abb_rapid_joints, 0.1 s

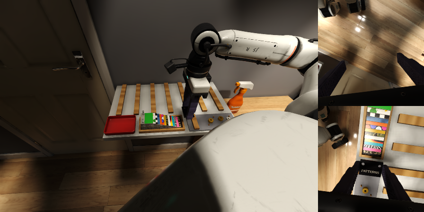R joints 98 87 -90 131 -85 96 -9, 313 -355 90, 0 0 -100, 80 -60 0, 55. L joints 136 49 -112 104 121 -98 51, 405 245 255, 0 0 -100, 0 100 0, 128. Torso joints 358. Base. Head -40 46. Camera 131 -52 458, 53 -45 -72, -65 -76 0
T_ROB_R: MoveAbsJ [98.1,86.8,-90.2,131.2,-84.6,95.8,-8.5], vmax, fine, tool0;
T_ROB_R: g_MoveTo 55.4;
T_ROB_L: MoveAbsJ [136.1,49.3,-111.6,103.8,121.3,-97.7,50.9], vmax, fine, tool0;
T_ROB_L: g_MoveTo 128.0;
Set_torso [357.7];
Set_base [0.0,0.0,0.0];
Set_head [-40.4,45.9];

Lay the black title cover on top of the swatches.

T_ROB_R: MoveAbsJ [101.6,74.6,-92.1,127.0,-82.3,95.5,-0.9], vmax, fine, tool0;
T_ROB_R: g_MoveTo 44.4;
T_ROB_L: MoveAbsJ [136.1,49.4,-111.6,103.8,121.3,-97.6,50.9], vmax, fine, tool0;
